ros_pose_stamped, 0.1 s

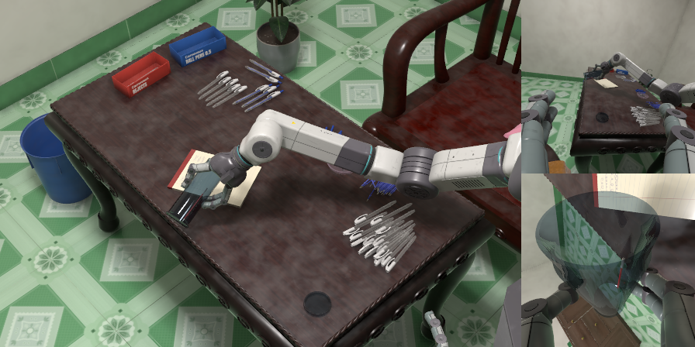R 924 -399 101, 73 6 -68, -68 19 -71, 50, tips 0 -36 145, 12 30 147, -12 32 146. L 496 98 256, 54 -83 -10, -82 -55 13, 126, tips 0 75 145, 12 -74 147, -12 -74 147. Camera 651 763 1412, 7 -68 -73, -100 -4 -6
right_pose: {position: {x: 0.9241, y: -0.3993, z: 0.1012}, orientation: {x: -0.591, y: 0.700, z: -0.232, w: 0.326}}
right_gripper: {position: 0.0501}
right_thumb: {thumb_x: 0.0000, thumb_y: -0.0360, thumb_z: 0.1453}
right_index: {index_x: 0.0115, index_y: 0.0302, index_z: 0.1466}
right_middle: {middle_x: -0.0115, middle_y: 0.0323, middle_z: 0.1465}
left_pose: {position: {x: 0.4957, y: 0.0976, z: 0.2562}, orientation: {x: 0.673, y: -0.310, z: 0.568, w: 0.359}}
left_gripper: {position: 0.1261}
left_thumb: {thumb_x: 0.0000, thumb_y: 0.0752, thumb_z: 0.1454}
left_index: {index_x: 0.0115, index_y: -0.0741, index_z: 0.1465}
left_middle: {middle_x: -0.0115, middle_y: -0.0741, middle_z: 0.1465}

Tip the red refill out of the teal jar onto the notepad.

right_pose: {position: {x: 0.9527, y: -0.3970, z: 0.0901}, orientation: {x: -0.535, y: 0.745, z: -0.201, w: 0.343}}
right_gripper: {position: 0.0352}
right_thumb: {thumb_x: 0.0000, thumb_y: -0.0189, thumb_z: 0.1415}
right_index: {index_x: 0.0115, index_y: 0.0180, index_z: 0.1438}
right_middle: {middle_x: -0.0115, middle_y: 0.0182, middle_z: 0.1435}
left_pose: {position: {x: 0.4956, y: 0.0976, z: 0.2561}, orientation: {x: 0.673, y: -0.310, z: 0.568, w: 0.359}}
